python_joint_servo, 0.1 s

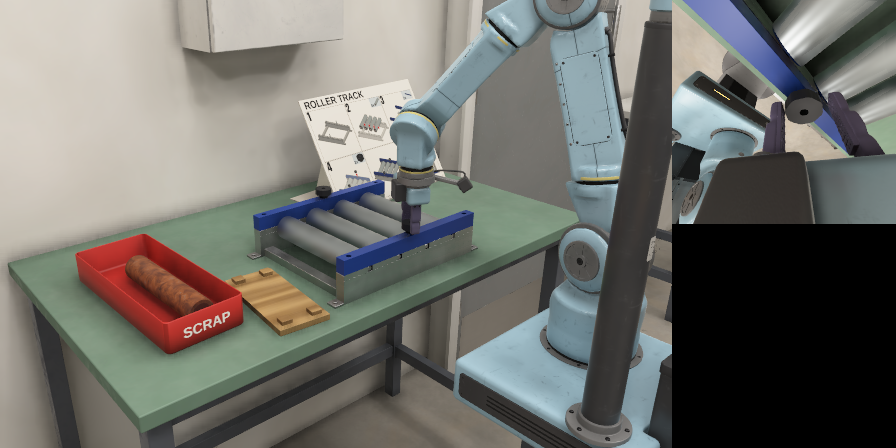R joints 8 12 29 131 -22 46 -45, 388 104 111, 1 -1 -100, 88 -47 1, 44. Torso joints 479. Base. Camera -399 951 589, 71 -59 -38, -64 -77 -1
arm.servo_j([0.140, 0.204, 0.510, 2.285, -0.389, 0.798, -0.782])
arm.gripper.move(0.044)
torso.move(0.479)
base.move(0.000, 0.000, 0.000)

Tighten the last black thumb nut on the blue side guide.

arm.servo_j([0.226, 0.204, 0.583, 2.296, -0.407, 0.803, -1.212])
